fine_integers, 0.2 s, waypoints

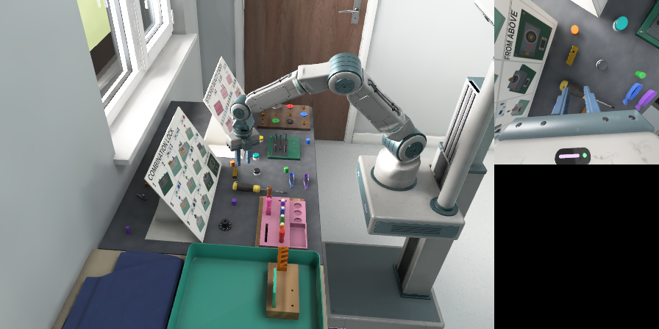R 616 18 108, 0 0 -100, -87 -50 0, 28. Base. Camera 492 1189 1005, 7 -79 -61, -100 -9 0
61576,1841,10800,-27179,15700,-40,2768,0,0,0

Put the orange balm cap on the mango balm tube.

63983,-2963,10395,-27181,15697,-95,2768,3,6,3
